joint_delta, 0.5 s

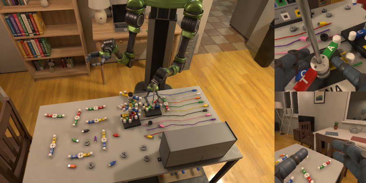R joints 28 9 141 34 -71 68, 570 -437 1098, 81 -58 -2, -57 -81 14, 44, tips 0 -31 145, 12 30 146, -12 30 146. L joints -26 6 112 12 -61 88, 632 5 834, 86 13 -50, 2 -98 -22, 40, tips 0 30 146, 12 -27 147, -12 -28 147. Torso joints 460. Base. Camera 1501 7 1837, -69 -9 -72, -15 99 2

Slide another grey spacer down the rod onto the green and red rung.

R500500500500500500499t500499500i500500500m500500500 L485497559480449526503t500501500i500497500m500498500 B500500500
